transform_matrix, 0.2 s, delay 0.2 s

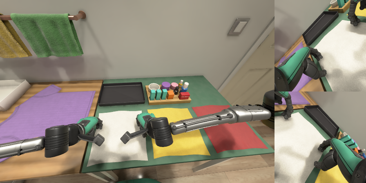R 367 -56 809, 0 0 -100, 98 18 0, 43, tips 15 18 125, 23 75 126, 6 76 126, -10 40 66, -21 39 60. L 368 161 805, 0 1 -100, -99 17 1, 44, tips 15 -18 125, 24 -76 125, 6 -76 126, -10 -40 67, -21 -39 59. Base. Head -5 36. Camera 149 -7 1282, 71 -7 -70, -9 -100 1
right matrix: -0.184 0.983 -0.004 0.367 0.983 0.184 0.005 -0.056 0.005 -0.003 -1.000 0.809; gripper: 0.043; thumb: 0.015 0.018 0.125; index: 0.023 0.075 0.126; middle: 0.006 0.076 0.126; ring: -0.010 0.040 0.066; little: -0.021 0.039 0.060
left matrix: -0.170 -0.985 -0.004 0.368 -0.985 0.170 0.008 0.161 -0.007 0.005 -1.000 0.805; gripper: 0.044; thumb: 0.015 -0.018 0.125; index: 0.024 -0.076 0.125; middle: 0.006 -0.076 0.126; ring: -0.010 -0.040 0.067; little: -0.021 -0.039 0.059
base: 0.000 0.000 0.000
head: -0.087 0.630

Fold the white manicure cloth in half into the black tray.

right matrix: -0.184 0.983 -0.003 0.368 0.983 0.184 0.006 -0.056 0.006 -0.002 -1.000 0.803; index: 0.023 0.076 0.126; ring: -0.010 0.041 0.065
left matrix: -0.169 -0.986 -0.003 0.368 -0.986 0.169 0.009 0.161 -0.008 0.005 -1.000 0.800; gripper: 0.043; thumb: 0.015 -0.018 0.124; middle: 0.006 -0.076 0.125; ring: -0.010 -0.040 0.066
head: -0.087 0.628
